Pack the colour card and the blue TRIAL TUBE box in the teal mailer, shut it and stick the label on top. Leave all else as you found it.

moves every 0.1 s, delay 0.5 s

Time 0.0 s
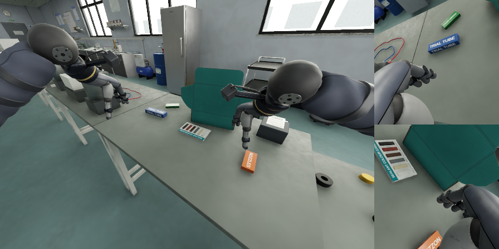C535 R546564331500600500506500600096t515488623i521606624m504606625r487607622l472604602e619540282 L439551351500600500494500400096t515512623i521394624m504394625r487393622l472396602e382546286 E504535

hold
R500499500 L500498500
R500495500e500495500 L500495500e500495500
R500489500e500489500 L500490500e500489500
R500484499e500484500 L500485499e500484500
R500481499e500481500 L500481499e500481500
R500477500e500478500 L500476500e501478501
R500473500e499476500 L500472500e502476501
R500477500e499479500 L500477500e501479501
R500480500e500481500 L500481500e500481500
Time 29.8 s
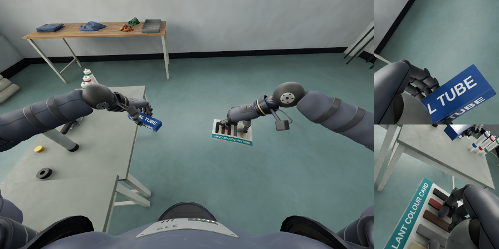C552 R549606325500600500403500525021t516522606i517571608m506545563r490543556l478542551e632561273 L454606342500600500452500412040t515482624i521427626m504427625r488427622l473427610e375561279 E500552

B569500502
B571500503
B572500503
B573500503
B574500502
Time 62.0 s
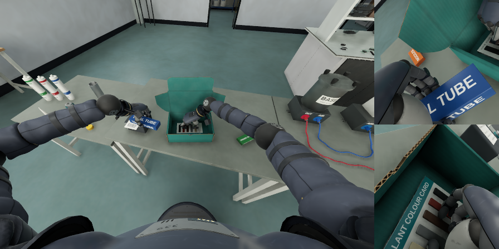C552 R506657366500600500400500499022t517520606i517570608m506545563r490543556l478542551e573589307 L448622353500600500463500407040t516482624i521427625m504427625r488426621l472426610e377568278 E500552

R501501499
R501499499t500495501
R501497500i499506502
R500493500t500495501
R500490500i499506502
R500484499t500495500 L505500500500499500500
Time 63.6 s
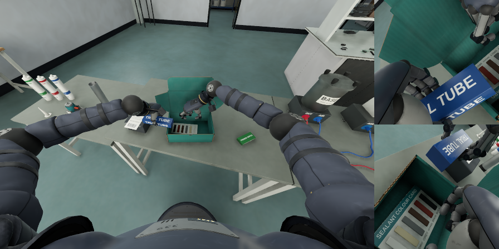C552 R510629365499600501400499499028t516517607i516577609m506544573r490540565l479539559e586577308 L470625357500600499481499402040t516482624i521427625m504427625r488426621l472426610e394575294 E500552

R556497491500500503500e531498477 L542518506
R556497491499500503500t500497505i500504505e528496477 L529529503501500500500
R555497492499500504500 L514537501
R550497493500500503500t500497504i500503504 L502538500
R540498494500500502500t500498503 L498533500
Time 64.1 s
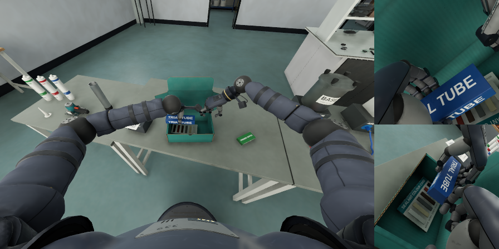C552 R539624361493600500400493499033t515513610i515580611m506543574r490540566l479539559e606575297 L498629362500600499493499400040t516482624i521427625m504427625r488426621l472426610e421581308 E500552

R526498496 L499524500
R512499498t500499501 L500516499
L500508500
L499503499
R499500500
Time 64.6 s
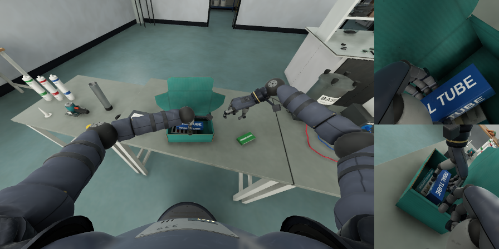C552 R566622357487599501401487499040t515509616i515586618m506543574r490540566l479539559e619574286 L506647364500600500494500400040t516482624i521427625m504427625r488426621l472426610e430589306 E500552

hold
hold
Rt500500501i500501501m500500501
Rt501496504i501506505m499501512r500500503l500500501
Rt502489506i504513506m498511532r499501525l501498514
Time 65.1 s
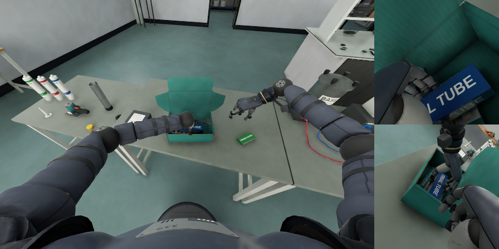C552 R569622356487599500401487499041t515508617i515586618m506543574r490540566l479539559e620574285 L507651364500600501493501400040t515482624i521427625m504427625r488426621l472426610e431591305 E500552

Rt501484505i505513505m498540546r496526551l499510538
Rt497485502i505510502m498559537r496557550l494542546
Rt499491500m500551517r498558528l492564527
Ri502504499m500524501r501541505l495551505
R500500500500500501500t501499500m500509499r501518498l499527493
Rr500508499l500509496
Ri500501500
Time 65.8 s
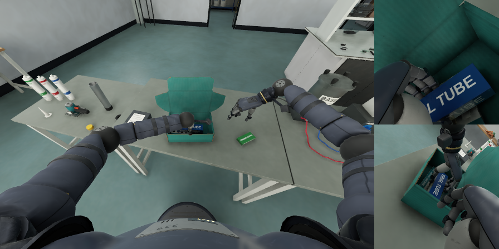C552 R569622356487599500401487499074t516494623i519601625m504566617r488551607l479541588e620574285 L506651364500600501493501400040t515482624i521427625m504427625r488426621l472426610e431591305 E500552

R499500500t500503501i500497501m500497500r500498500l500499501 L499503499t500493499i500503499
R495501500l500498501 Lt500498500i500501500m500501500
R491502500t500504501i500492501m500495500r500496500l500497502 L499501499t500501500i500499500m500499500r500499500l500499500
R487503500t500505500m500494500r500496500 L499492500t500502500i500498500m500497500r500497500l500497500e498493503
R484504500t499509500i500491500m500490500r500492500l500495502 L499478500t500501500i500499500m500499500r500499500l500499500e495488506
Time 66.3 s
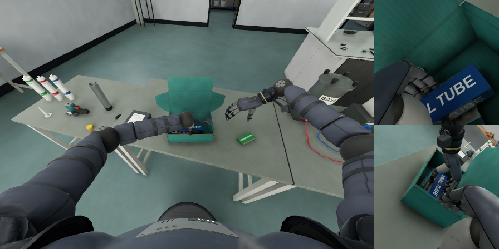C552 R569622356486599500401486499096t515488623i521606624m504606625r487606622l472604603e620574285 L506651364500600501493501400040t515482624i521427625m504427625r488426621l472426610e431591305 E500552

R479505499t499512500i500490500m500488500r500489500l500492504 L499461500t500501500i500498500m500498500r500498500l500498500e492483507
R474505498t500513500i500491500m500488500r500489500 L499450499501500499500t500504500i500495500m500495500r500495500l500494500e491480508
R473505499t500513500i500488500m500488500r500489500l501492503 L499446499503501498500i500495500r500494500l500493500e489478507
R473507499t500513500i500488500m500488500r500489500l501490502 L498446498505502498500t500501500i500499500m500499500r500498500l500497500e488479506
R473508499t500512500i500488500m500488500r500489500l500488501 L498446498506503498500t500498500e488479505
